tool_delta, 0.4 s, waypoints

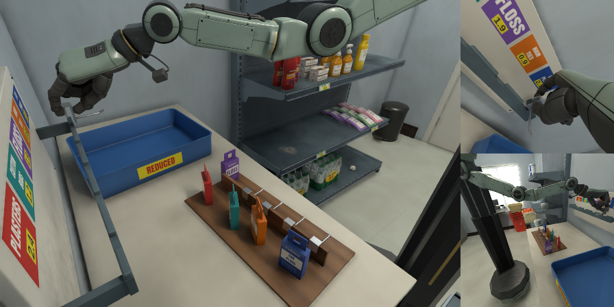R -331 225 535, -46 86 22, -81 -30 -50, 0, tips 25 66 141, 28 98 150, 7 42 92, -13 40 81. Camera 552, 0 54 84, 100 1 0

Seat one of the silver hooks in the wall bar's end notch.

R502500497508496503500t498504498i500496500m500499500r500500500
